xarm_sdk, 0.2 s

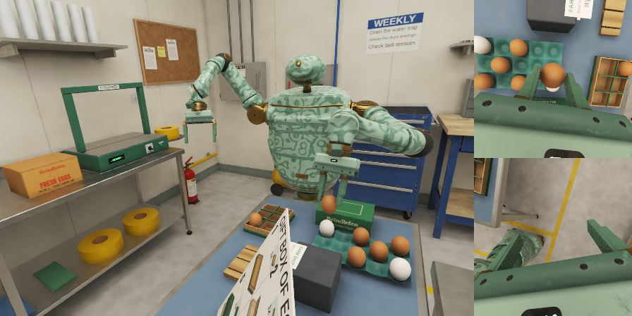R 436 -364 247, 30 15 -94, 43 -90 0, 110. L 613 193 157, 34 -7 -94, -21 -98 0, 41. Base. Camera 1289 284 501, -83 -46 -31, -47 88 -6
right.set_servo_cartesian([435.8, -364.1, 246.6, -179.8, -19.5, 25.3])
right.set_gripper_position(850)
left.set_servo_cartesian([612.5, 192.8, 157.3, 179.8, -20.5, -11.9])
left.set_gripper_position(319)
base.move(0.0, 0.0, 0.0)

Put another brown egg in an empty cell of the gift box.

right.set_servo_cartesian([435.7, -364.3, 246.6, -179.7, -19.5, 25.3])
left.set_servo_cartesian([607.1, 162.1, 181.7, 179.3, -20.3, -20.7])
left.set_gripper_position(300)
